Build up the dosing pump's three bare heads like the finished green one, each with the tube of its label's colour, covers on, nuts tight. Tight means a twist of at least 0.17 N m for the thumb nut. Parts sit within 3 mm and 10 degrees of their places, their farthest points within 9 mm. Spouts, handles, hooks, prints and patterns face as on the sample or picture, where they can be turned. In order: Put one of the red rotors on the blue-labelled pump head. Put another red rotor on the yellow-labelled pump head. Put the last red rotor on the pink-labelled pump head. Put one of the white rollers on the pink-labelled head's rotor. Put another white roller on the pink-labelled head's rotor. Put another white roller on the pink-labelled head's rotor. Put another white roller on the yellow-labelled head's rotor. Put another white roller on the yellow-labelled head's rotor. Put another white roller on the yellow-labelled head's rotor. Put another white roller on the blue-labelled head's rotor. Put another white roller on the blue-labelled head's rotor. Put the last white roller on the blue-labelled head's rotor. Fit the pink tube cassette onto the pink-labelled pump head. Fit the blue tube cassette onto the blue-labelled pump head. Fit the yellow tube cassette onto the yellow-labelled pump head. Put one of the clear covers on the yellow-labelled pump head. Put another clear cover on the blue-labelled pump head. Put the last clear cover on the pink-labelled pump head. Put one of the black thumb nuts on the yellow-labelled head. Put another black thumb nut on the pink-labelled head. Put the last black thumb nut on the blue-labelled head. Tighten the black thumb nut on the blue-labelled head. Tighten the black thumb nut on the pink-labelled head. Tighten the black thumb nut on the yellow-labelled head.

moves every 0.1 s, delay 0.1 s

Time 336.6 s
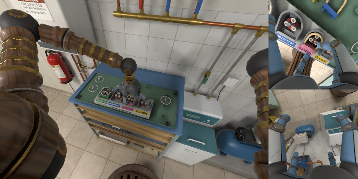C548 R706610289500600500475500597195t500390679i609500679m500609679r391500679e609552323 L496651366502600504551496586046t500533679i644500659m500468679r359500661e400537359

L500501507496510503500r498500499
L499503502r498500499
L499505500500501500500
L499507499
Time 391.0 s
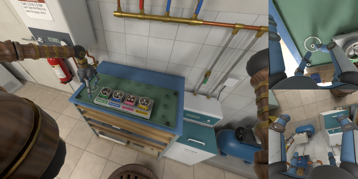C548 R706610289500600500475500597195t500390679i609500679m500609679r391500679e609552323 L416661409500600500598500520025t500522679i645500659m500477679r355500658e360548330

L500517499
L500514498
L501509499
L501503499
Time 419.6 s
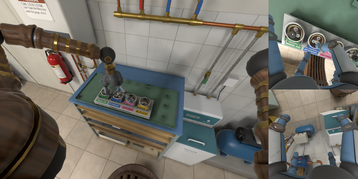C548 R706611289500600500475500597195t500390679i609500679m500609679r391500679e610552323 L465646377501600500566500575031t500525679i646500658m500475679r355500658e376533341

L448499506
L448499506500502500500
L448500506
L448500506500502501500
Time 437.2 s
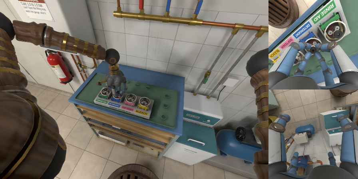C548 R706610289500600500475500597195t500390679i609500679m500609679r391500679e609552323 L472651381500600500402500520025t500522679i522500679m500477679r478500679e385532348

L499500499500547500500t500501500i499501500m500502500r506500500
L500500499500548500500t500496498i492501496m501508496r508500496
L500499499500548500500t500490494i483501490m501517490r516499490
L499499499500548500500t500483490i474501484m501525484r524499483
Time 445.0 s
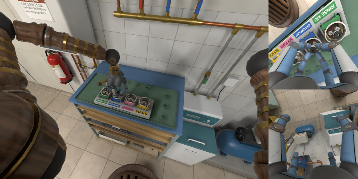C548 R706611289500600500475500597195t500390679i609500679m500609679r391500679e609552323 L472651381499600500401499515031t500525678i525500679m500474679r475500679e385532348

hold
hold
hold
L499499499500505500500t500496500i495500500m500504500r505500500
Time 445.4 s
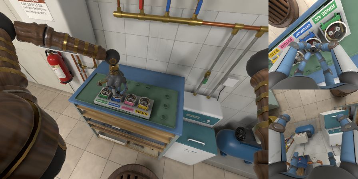C548 R706611289500600500475500597195t500390679i609500679m500609679r391500679e609552323 L472651381499600500401499515031t500525678i525500679m500474679r475500679e385532349

L499499499500513500500
L500499499500528500500t500496500i495500500m500505500
L500499499500541500500t500496501i494500500m500505500r505500500
L500500499500547500500t500496500i499500499m500505500r505500500
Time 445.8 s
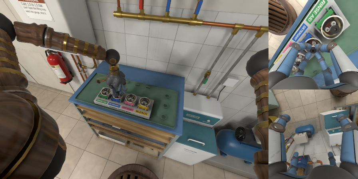C548 R706611289500600500475500597195t500390679i609500679m500609679r391500679e609552323 L472651381499600500410499544023t500521679i521500680m500478679r479500679e385533349

L499500499500548500500t500495500m500505500r505500500
L499500499500548500500t500495497i490501495m501508496r508499496
L500500499500548500500t500488493i479501490m501518489r518499489
L500500499500548500500t500483489i472501484m501527482r527499482
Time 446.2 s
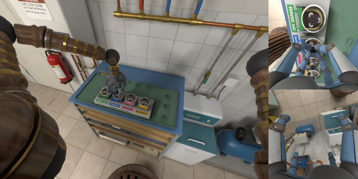C548 R706611289500600500475500597195t500390679i609500679m500609679r391500679e609552323 L472651381500600500462500593019t500519679i519500679m499480680r481501680e383535348

L500499499500548500500r526499483
L500499499500548500500
L500499499500548500500m502525484
L499499499500548500500
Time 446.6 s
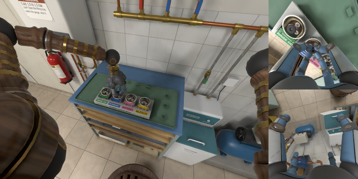C548 R706611289500600500475500597195t500390679i609500679m500609679r391500679e609552323 L472651381500600500533500594017t500518678i518500679m499481679r482501679e383536348

L499499499500548500500
L499499499500548500500
L499499499500548500500
L499499499500547500500
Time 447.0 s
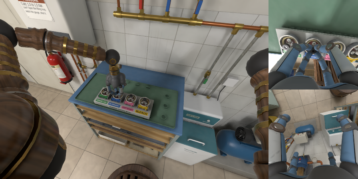C548 R706611289500600500475500597195t500390679i609500679m500609679r391500679e609552323 L472651381499600500588500548017t500518678i518500679m499481679r482501679e382538348

L499499499500547500500
L499499499500548500500
L499499499500548500500
L499499500500548500500i475500485r526498483
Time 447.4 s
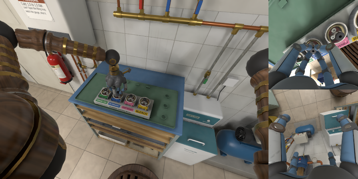C548 R706611289500600500475500597195t500390679i609500679m500609679r391500679e609552323 L472651381500600500598501478017t500518678i518500679m499481678r482501679e381539348

L500499500499548500500
L500499500500548500500
L499499500500548500500
L499499499500548500500
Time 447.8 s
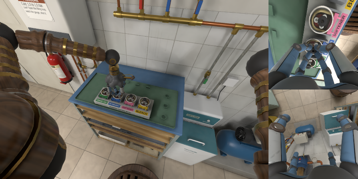C548 R706611289500600500475500597195t500390679i609500679m500609679r391500679e609552323 L472651381500600500558500419017t500518678i518500679m499482678r482501679e381541348

L500499500500548500500
L500499500500548500500
L500499499500548500500
L500499499500548501500
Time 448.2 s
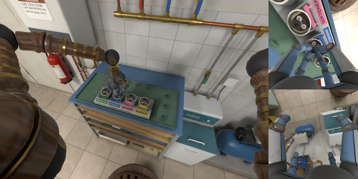C548 R706611289500600500475500597195t500390679i609500679m500609679r391500679e609552323 L472651381500600500490500401017t500518678i518500679m499482678r482501679e380542348

L500499500500548501500
L500499500500547500500
L500499499500543500500
L500499499500526500500
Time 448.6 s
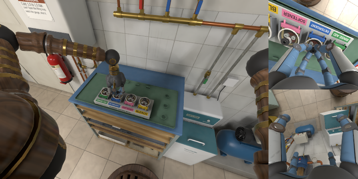C548 R706611289500600500475500597195t500390679i609500679m500609679r391500679e609552323 L472652381500600500427500431017t500518678i518500679m500482678r482501679e380542348

hold
Lt500486492i479500488m503521487r522498486
Lt500489494i483500491m503518490r518498489
Lt500492496i488500494m502513493r513498493
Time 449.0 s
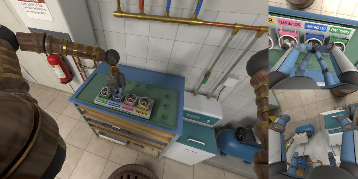C548 R706611289500600500475500597195t500390679i609500679m500609679r391500679e609552323 L472652381500600500418500443017t500518678i519500679m500481678r482501679e380543348

L500499499501497500500t500498499i496500498m500504498r504500498
L500499499501492500500t500501500i500499500m499500500r500501500
L500499499500484500500i501500500m500499500r499500500
L500500499500475500500t500501499i501499499m500498499r499500499
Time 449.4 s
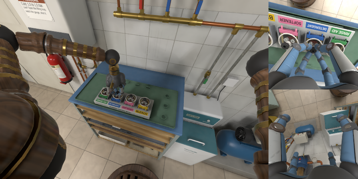C548 R706611289500600500475500597195t500390679i609500679m500609679r391500679e609552323 L472651381500600500423500436020t500520679i520500679m500480679r480501679e380542348

L500500499500465500500t500502499i502499499m500498499r498500499
L500499499500457500500t500505499i505499499m499495499r494500499
L500499499500454500500t500506500i506499500m500495500r494500500
L499499499501454500500i504500500
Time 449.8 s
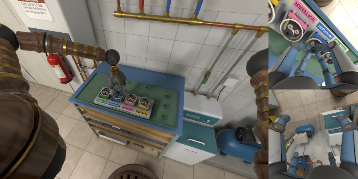C548 R706611289500600500475500597195t500390679i609500679m500609679r391500679e609552323 L472651381500600500469500405028t500524678i523500678m500477678r477500678e381542348

L499499499501453500500t500501501r499500501
L499499499500453500500
L500500499500454499500
L500500499500454499500
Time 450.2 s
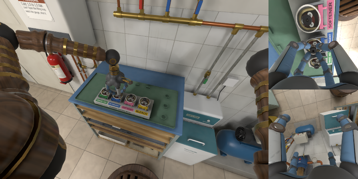C548 R706611289500600500475500597195t500390679i609500679m500609679r391500679e609552323 L472651381499600500538500407033t500526679i526500678m500474678r474500679e381541348

L500499499500453500500
L499499499501453500500
L500499499501454500500
L500499498500454500500
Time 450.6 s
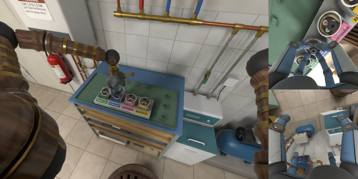C548 R706611289500600500475500597195t500390679i609500679m500609679r391500679e609552323 L472652381500600500589501454033t500526679i526500678m500474678r474500679e381540348

L500499499500453500500
L499499499500453500500
L500499499500454500500e501503502
L500499499501454500500
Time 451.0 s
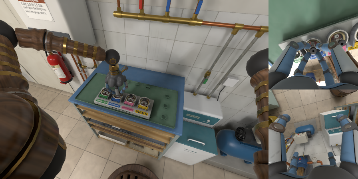C548 R706611289500600500475500597195t500390679i609500679m500609679r391500679e609552323 L472651381499600500597501523033t500526679i526500678m500474678r474500679e382539348

L500500499501453500500
L500499499500453500500
L500499499500454500500
L499499499501454500500
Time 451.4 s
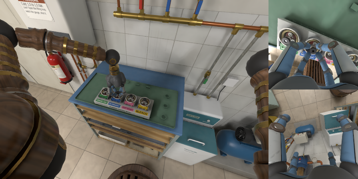C548 R706611289500600500475500597195t500390679i609500679m500609679r391500679e609552323 L472651381500600500559500581033t500526679i526500678m500474678r474500679e382538348

L499500499501453500500
L500499499500453500500
L500499499500454500500
L500499499500454500500
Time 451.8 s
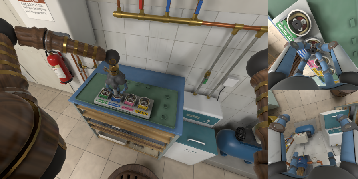C548 R706611289500600500475500597195t500390679i609500679m500609679r391500679e609552323 L472651381500600500492500600033t500526679i526500678m500474678r474500679e383537349

L500500498500453500500
L500499499500453500500
L500499499500454500500
L500499499501454500500
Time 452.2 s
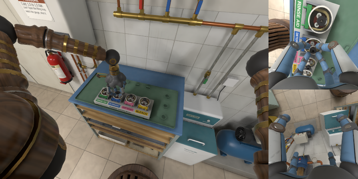C548 R706611289500600500475500597195t500390679i609500679m500609679r391500679e609552323 L472651381499600500429500571033t500526679i526500678m500474678r474500679e384535349

L499499499501453500500
L499499499500459500500
L500500499500477500500
L500500499
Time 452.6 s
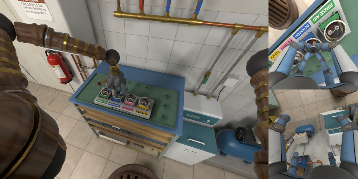C548 R706611289500600500475500597195t500390679i609500679m500609679r391500679e609552323 L472651381499600500401499516033t500526679i526500678m500474678r474500679e385533349

hold
hold
L500499499500506499500t500496500i497500501m500503501r505500500
L500499499500513500500t500494500i496500501m500504501r506500500
